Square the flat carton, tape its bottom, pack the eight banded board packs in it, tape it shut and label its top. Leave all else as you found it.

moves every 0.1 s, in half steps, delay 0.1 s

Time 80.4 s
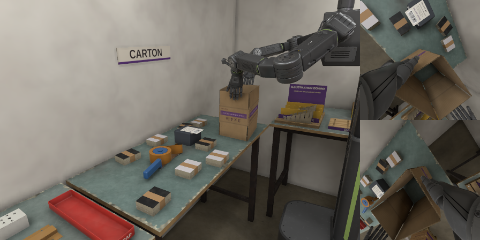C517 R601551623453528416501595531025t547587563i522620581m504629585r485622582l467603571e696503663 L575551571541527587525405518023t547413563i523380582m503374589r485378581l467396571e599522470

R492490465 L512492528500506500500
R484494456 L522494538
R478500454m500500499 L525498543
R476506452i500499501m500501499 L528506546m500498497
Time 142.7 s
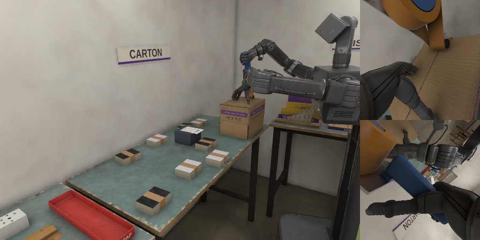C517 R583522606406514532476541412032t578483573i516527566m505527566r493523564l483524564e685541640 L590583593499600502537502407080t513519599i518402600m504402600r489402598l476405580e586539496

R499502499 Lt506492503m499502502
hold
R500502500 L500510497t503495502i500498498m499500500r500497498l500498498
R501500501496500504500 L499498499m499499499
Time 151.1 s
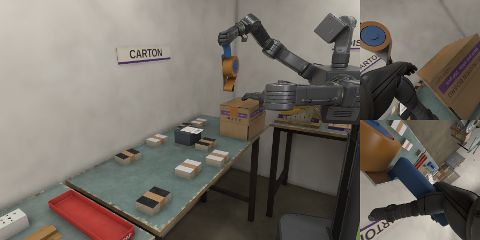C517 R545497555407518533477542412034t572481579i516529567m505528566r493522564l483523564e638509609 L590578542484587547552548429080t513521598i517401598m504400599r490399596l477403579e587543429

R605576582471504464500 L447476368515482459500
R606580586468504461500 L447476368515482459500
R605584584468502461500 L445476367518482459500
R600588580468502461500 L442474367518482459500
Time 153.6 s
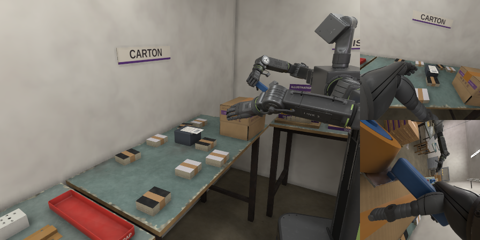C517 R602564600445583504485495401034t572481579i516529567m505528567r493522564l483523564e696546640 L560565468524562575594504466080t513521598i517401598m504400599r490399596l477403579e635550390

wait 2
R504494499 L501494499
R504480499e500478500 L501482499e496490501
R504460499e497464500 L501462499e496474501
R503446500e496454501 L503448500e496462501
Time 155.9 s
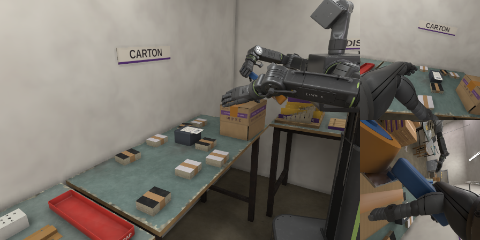C517 R583549592444583500492495400034t572481579i516529567m505528567r493522564l483523564e674530638 L550550456519562576596504473080t513521598i517401598m504400599r490399596l477403579e630536383

B543525536
B547528540
B550530544
B554533547
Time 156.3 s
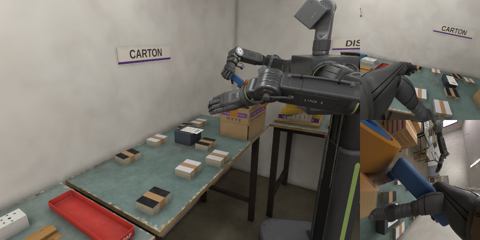C517 R551549573445583494504495400034t572481579i516529567m505528567r493522564l483523564e636530629 L534550435510562578599504484080t513521598i517401598m504400599r490399596l477403579e623536372

B557534549
B559536550
B560537552
B561537552
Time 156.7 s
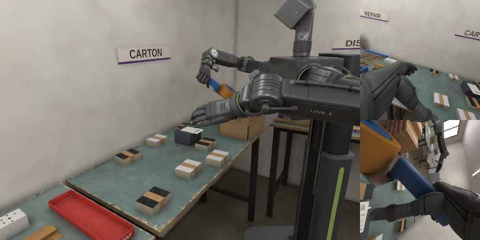C517 R513549543446583485519495402034t572481579i516529567m505528567r493522564l483523564e589530612 L518550404498562578600504500080t513521598i517401598m504400599r490399596l477403579e616536355

B560536552
B559536551
L506498500 B558535550
B555533547
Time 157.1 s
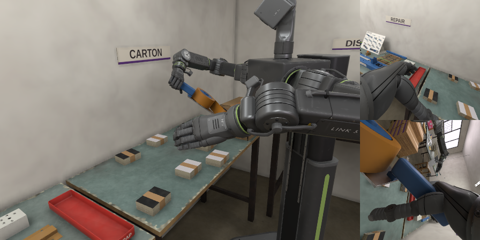C517 R481549507449583477534495406034t572481579i516529567m505528567r493522564l483523564e545530588 L507550371486562577599504515080t513521598i517401598m504400599r490399596l477403579e611536338

B552531544
B548529541
B544526538
B539523533
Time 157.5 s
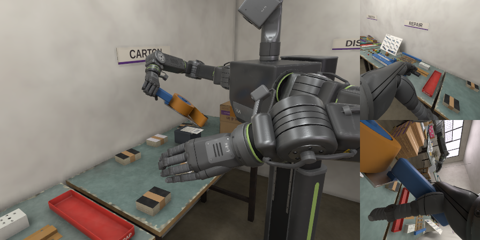C517 R458549474453583471546495411034t572481579i516529567m505528567r493522564l483523564e512530563 L502550342476562575596504528080t513521598i517401598m504400599r490399596l477403579e610536324

R506496503 B533519528
B527516523
B521512518
B515508512
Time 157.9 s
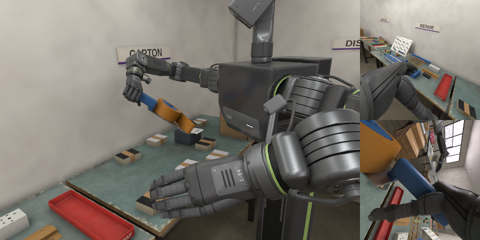C517 R448549454455583468552495415034t572481579i516529567m505528567r493522564l483523564e495530546 L501550326471562573594504535080t513521598i517401598m504400599r490399596l477403579e610536315

B508504506
hold
hold
hold
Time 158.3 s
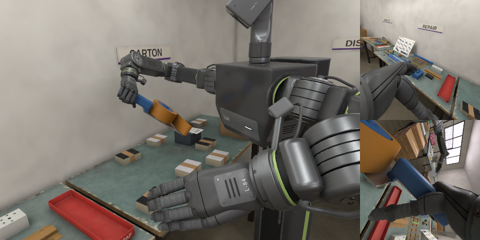C517 R446549452455583467553495415034t572481579i516529567m505528567r493522564l483523564e492530544 L501550324470562572593504536080t513521598i517401598m504400599r490399596l477403579e609536314

hold
hold
hold
hold
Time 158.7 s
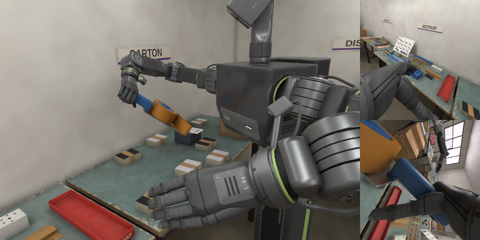C517 R446549451455583467553495415034t572481579i516529567m505528567r493522564l483523564e492530544 L501550324470562573593504536080t513521598i517401598m504400599r490399596l477403579e609536314

hold
R509530534501500484500
R515566565502500472500
R520594592501502462500
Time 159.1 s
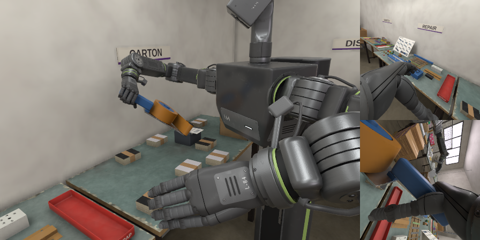C517 R447554455460586467553492415034t572481579i516529567m505528567r493522564l483523564e495531546 L501550324470562573593504536080t513521598i517401598m504400599r490399596l477403579e609536314

R522602601501502459500
R523606603502502458500
R522606601502500458500
R522606601502500458500
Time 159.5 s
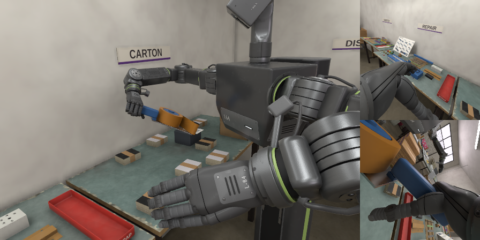C517 R451572472479592467549480415034t572481579i516529567m505528567r493522564l483523564e504533550 L501550324470562572593504536080t513521598i517401598m504400599r490399596l477403579e609536314

R522606601502500458500
R523606603502500458500
R523608600502500458500
R520614589504500462500
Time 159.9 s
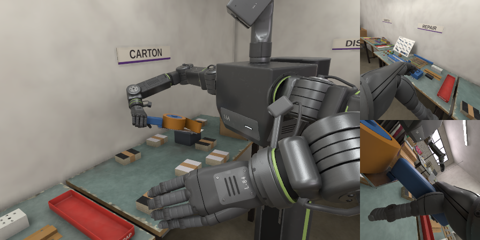C517 R454590489500594466543469415034t572481579i516528567m505528567r493522564l483523564e506533551 L501550324470562572593504536080t513521598i517401598m504400599r490399596l477403579e609536314

R515620570504502467500
R511626546
R508628524504500487500
R504616510
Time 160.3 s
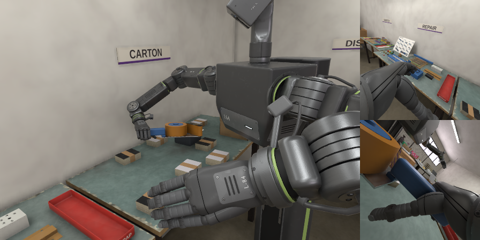C517 R457610498512593465538464415034t572481579i516528567m505528567r493522564l483523564e499538548 L501550324470562572593504536080t513521598i517401598m504400599r490399596l477403579e609536314

R504594504
R504558501
hold
hold
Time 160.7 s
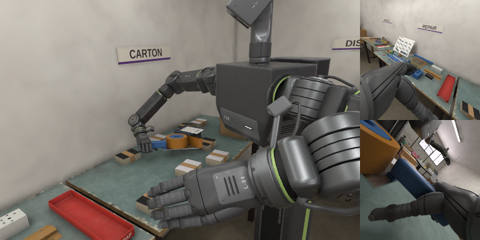C517 R457623498512593466539464415034t572481579i516528567m505528567r493522564l483523564e494543544 L501550324470562572593504536080t513521598i517401598m504400599r490399596l477403579e609536314

R503500500
hold
hold
Rt513503487
Rt513503486
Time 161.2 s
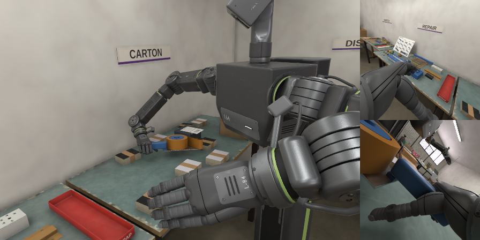C517 R457623498512593466539464415034t572481578i516528567m505528567r493522564l483523564e493543544 L501550324470562572593504536080t513521598i517401598m504400599r490399596l477403579e609536314

Rt514504485
Rt513508481
Rt512509481
Rt510510478
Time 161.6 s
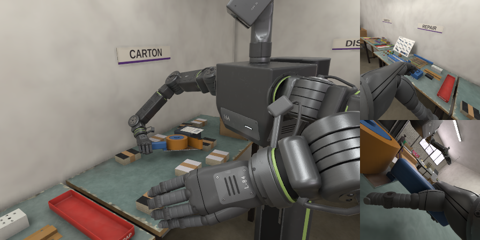C517 R457623498512593466539464415025t592491558i516528567m505528567r493522564l483523564e493543544 L501550324470562572593504536080t513521598i517401598m504400599r490399596l477403579e609536314

Rt507510483
Rt505509488
Rt502505496
hold
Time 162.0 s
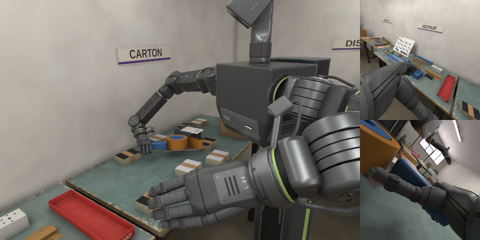C517 R457623498512593466539464415013t601502538i516528567m504528567r493522564l483523564e493543544 L501550324470562572593504536080t513521598i517401598m504400599r490399596l477403579e609536314

hold
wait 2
R504496501
hold
hold
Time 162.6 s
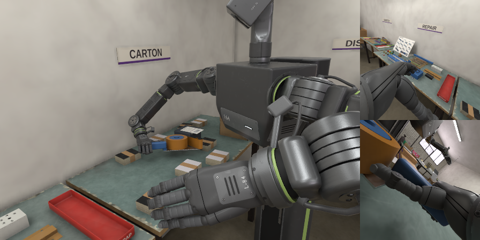C517 R457623498512593466539464415012t601503538i516528567m504528567r493522564l484523564e494543544 L501550324470562572593504536080t513521598i517401598m504400599r490399596l477403579e609536314

R501496501
hold
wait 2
R503518500e487506490
R503540500e477512481
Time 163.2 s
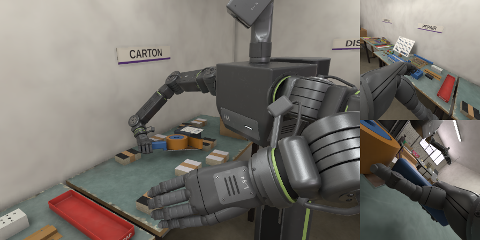C517 R457623499512593466539464415012t601503538i516528567m504528567r493522564l484523564e493543544 L501550324470562572593504536080t513521598i517401598m504400599r490399596l477403579e609536314

R503552500
R500546500
R501530501
hold
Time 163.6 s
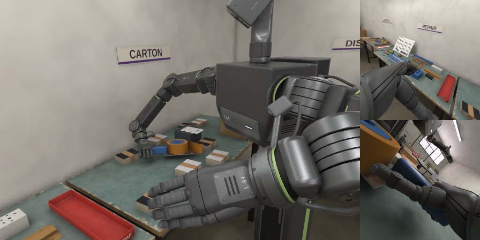C517 R457631498512593466539464415012t601503538i516528567m504528567r493522564l484523564e489546540 L501550324470562572593504536080t513521598i517401598m504400599r490399596l477403579e609536314

hold
R503498500
hold
hold
Rt496490509i500500506m500503509r499504511l497505509
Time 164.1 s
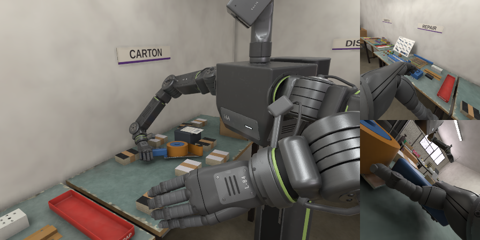C517 R457633499512593466539464415012t601503538i516528567m504528567r493522564l484523564e489547540 L501550324470562572593504536080t513521598i517401598m504400599r490399596l477403579e609536314

Ri501504509m500505511r499505512l496506510
Ri501506511m500506511r498506512l495506510
Ri501508510m500508511r499508511l495508509
R503500500499500501500t501500497i501509510m500509511r499509511l496509508
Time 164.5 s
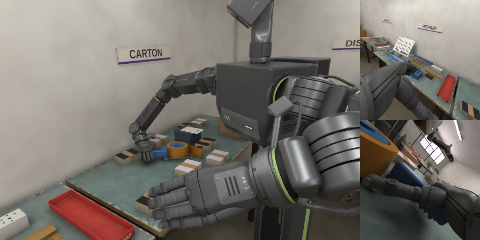C517 R457633499513593467538464415028t597494547i517534579m505534580r491529579l479531576e489547540 L501550324470562572593504536080t513521598i517401598m504400599r490399596l477403579e609536314

Rt502501496i500510509m500510510r500510510l496510508
Rt502502496i500511508m500511509r499511510l493510506
Ri498512507m500511508r499512509l492511505
Rt499497498i499511506m499509507r499513508l494511504
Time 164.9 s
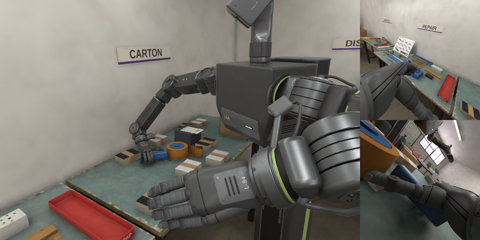C517 R457633499513593466538464415037t599497544i517547590m504547592r491542592l472544585e489547540 L501550324470562572593504536080t513521598i517401598m504400599r490399596l477403579e609536314

Rt498496501i500503504m499507506r499512506l498510503
Ri501498503m500505505r499515506l500508503
Ri501497503m500504504r500516505l502506502
Ri501500503m500505504r500515503l503505502
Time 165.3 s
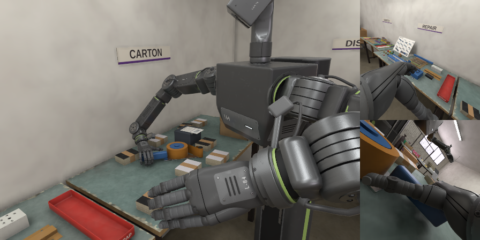C517 R457632499512593466538464415046t597493545i517550596m504553598r489559600l470555590e489546540 L501550324470562572593504536080t513521598i517401598m504400599r490399596l477403579e609536314

Rt500499500i500502503m500505504r500505503l503505502
R501490501i501502503m500505504r500498502 L496502507503498500500
R500466500i501502503m500505504r500494501l500504501 L485506519508496497500
R501434499i501503503m500504504l499505501 L477508530515492495500
